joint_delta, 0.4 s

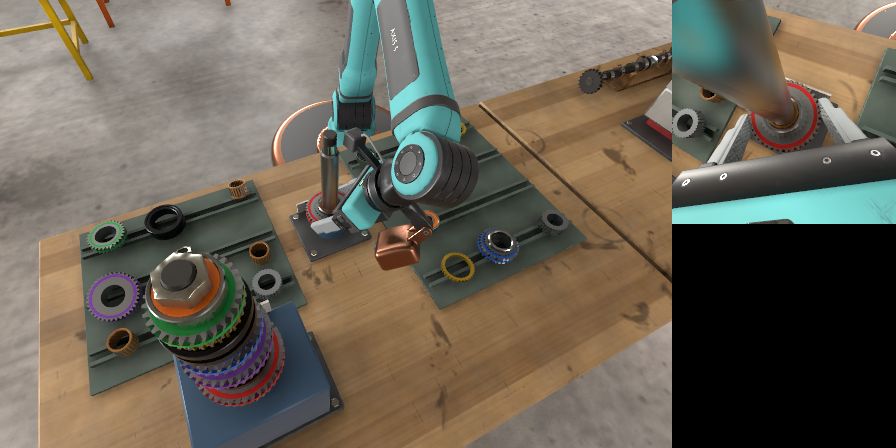R joints 16 14 92 -33 98 -54, 654 -290 61, -50 -41 -76, -64 76 1, 83. Camera 1014 -424 559, -54 21 -82, 34 94 1

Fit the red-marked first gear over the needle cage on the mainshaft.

R500499503501495503520
